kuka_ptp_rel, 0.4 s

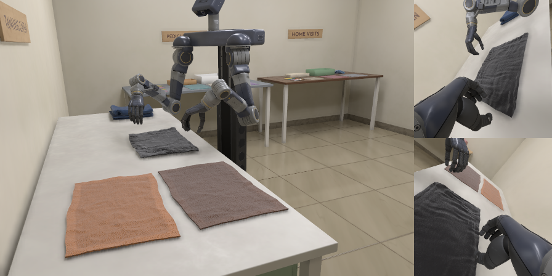R joints 22 20 -22 104 39 -89 -40, 479 -118 917, 10 8 -99, 62 78 13, 36, tips 15 21 124, 21 73 125, 4 72 125, -13 73 122, -28 75 109. L joints 60 24 -43 103 64 -103 -62, 416 217 917, 8 -12 -99, -36 92 -14, 36, tips 15 -21 124, 21 -72 125, 4 -72 125, -12 -73 121, -27 -74 109. Torso joints 600. Base. Camera 1406 1271 1301, -68 -67 -28, -69 72 -3

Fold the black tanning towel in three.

R: PTP_REL {A1 -9.63, A2 8.61, A3 -3.76, A4 -11.41, A5 -1.87, A6 5.89, A7 5.25}
R: GRIP(36.2)
L: PTP_REL {A1 -3.89, A2 5.32, A3 -2.07, A4 -5.99, A5 3.90, A6 -3.81, A7 -8.52}
L: GRIP(36.3)
